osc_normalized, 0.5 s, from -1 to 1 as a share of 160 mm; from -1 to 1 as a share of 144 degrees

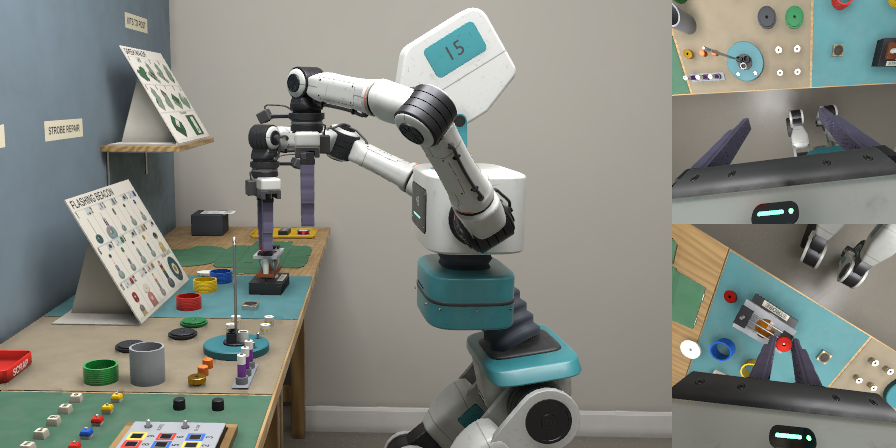R 493 -149 121, 0 0 -100, -27 96 0, 29. L 396 193 242, 0 0 -100, 0 -100 0, 128. Base. Camera 414 1798 476, -5 -99 -15, -100 5 0

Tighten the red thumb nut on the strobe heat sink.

[0.000, 0.000, 0.000, -0.001, 0.002, -0.127, 0.99, 0.000, 0.000, 0.000, 0.000, 0.000, 0.000, -1.00, 0.000, 0.000, 0.000]
